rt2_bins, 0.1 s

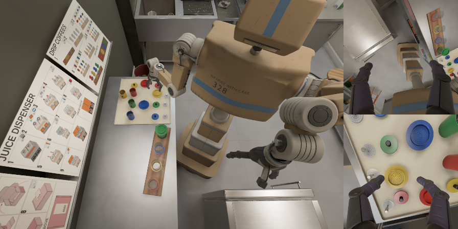R -21 -535 88, 18 4 -98, 21 -98 0, 74, tips 0 -46 146, 0 45 146. L 383 143 559, 0 0 -100, 0 -100 0, 126, tips 0 75 146, 0 -74 147. Base. Camera 601 -48 1134, -41 -22 -89, -47 88 0

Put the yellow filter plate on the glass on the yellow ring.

0 124 131 121 128 128 131 104 128 128 128 128 128 128 128 128 128 128 128 128 0 128 128 128 128 128 128 128 128 128
